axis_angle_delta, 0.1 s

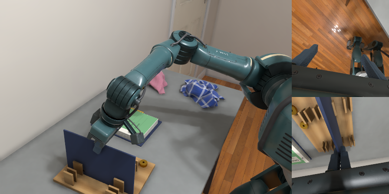R 584 -51 146, 30 -16 -94, 49 87 0, 3. L 273 390 295, 0 0 -100, 0 -100 0, 110. Base. Camera 531 490 645, -10 -85 -52, -99 8 7

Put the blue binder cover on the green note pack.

right position: 0.0 0.0 0.3; rotation: -0.32 0.29 -0.90 0.1; gripper: 0.0
